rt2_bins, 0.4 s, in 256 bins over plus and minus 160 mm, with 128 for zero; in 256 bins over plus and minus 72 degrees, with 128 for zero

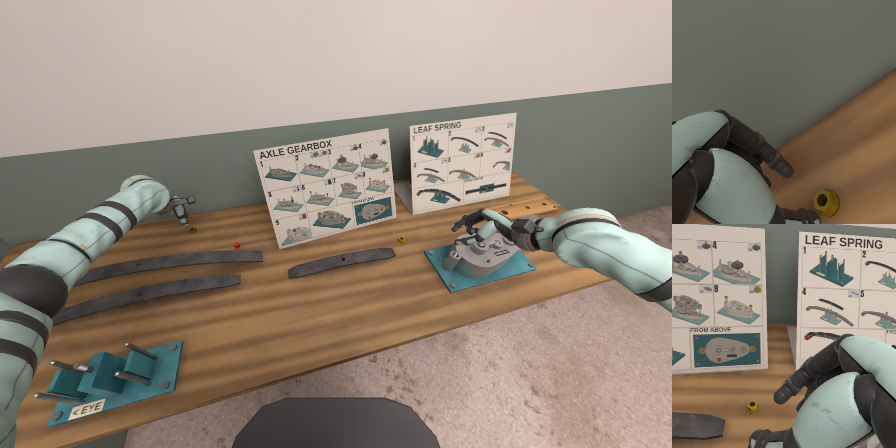R 466 -276 192, 11 63 -77, 98 -18 0, 15, tips 13 20 104, 13 59 105, 5 36 62. L 639 478 65, 0 -3 -100, -87 -49 2, 19, tips 12 -17 105, 13 -61 105, 5 -36 62. Base. Head 0 41. Camera 123 0 589, 69 0 -73, 0 -100 0

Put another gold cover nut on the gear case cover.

0 128 128 128 128 128 128 208 128 128 128 128 128 128 128 128 128 130 130 127 129 128 128 196 128 128 128 128 128 128 128 128 128 128 128 128 128 128
